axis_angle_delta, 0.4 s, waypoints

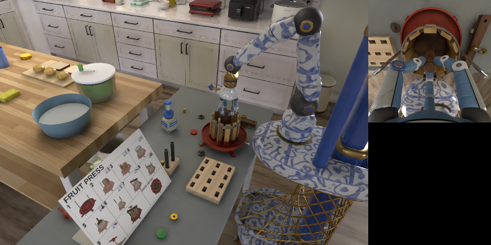R 385 34 964, 2 3 -100, -50 -87 -4, 18, tips 0 -17 146, 15 9 146, -15 8 146. Base. Camera 73 1051 1703, 38 -70 -61, -88 -47 -1

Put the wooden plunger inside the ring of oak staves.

position: -0.1 0.0 -0.4; rotation: 0.10 -0.98 -0.18 0.1; gripper: 0.4; thumb: 0.0 1.9 -1.0; index: -2.2 -1.3 -1.4; middle: 2.3 -1.5 -1.6
base: 0.0 0.0 0.0
